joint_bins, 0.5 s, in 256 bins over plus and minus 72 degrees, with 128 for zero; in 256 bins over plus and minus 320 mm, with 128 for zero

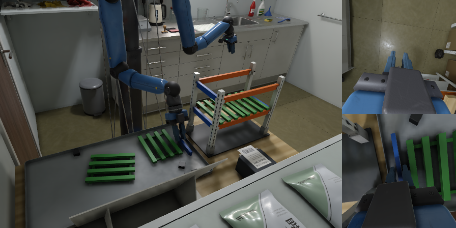R joints -12 -2 98 -13 -72 30, 516 -177 34, 44 -13 -89, -29 -96 0, 22. L joints 77 12 109 1 -98 -5, 192 690 173, 10 37 -92, 95 -31 -2, 22. Torso joints 774. Base. Camera 1064 -825 730, -57 60 -56, 70 71 5

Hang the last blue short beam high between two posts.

128 128 125 128 131 129 6 128 128 128 128 128 128 58 128 128 128 128
